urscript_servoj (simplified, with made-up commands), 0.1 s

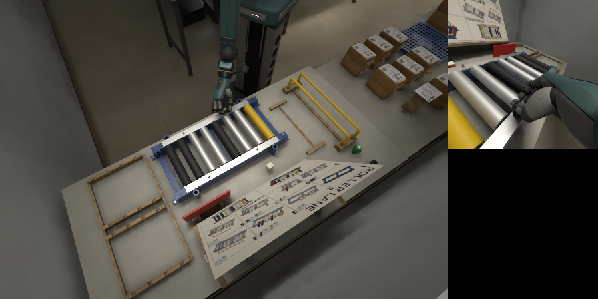R joints -22 49 119 -33 39, 559 232 88, 9 44 -89, 99 -14 3, 12, tips 29 43 118, 23 72 125, 5 68 118. Torso joints 742. Base. Camera 1040 592 902, -34 -28 -90, -59 81 -3
servoj([-0.3761, 0.8473, 2.0727, -0.5762, 0.6726])
rq_move(224)
set_thumb([0.029, 0.043, 0.118])
set_index([0.023, 0.072, 0.125])
set_middle([0.005, 0.068, 0.118])
set_torso([0.742])
set_base([0.000, 0.000, 0.0000])

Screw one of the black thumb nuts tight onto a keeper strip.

servoj([-0.3767, 0.8545, 2.0819, -0.5773, 0.6681])
rq_move(135)
set_thumb([-0.005, 0.012, 0.119])
set_index([0.021, 0.073, 0.125])
set_middle([0.003, 0.072, 0.122])
set_base([0.000, 0.000, -0.0001])
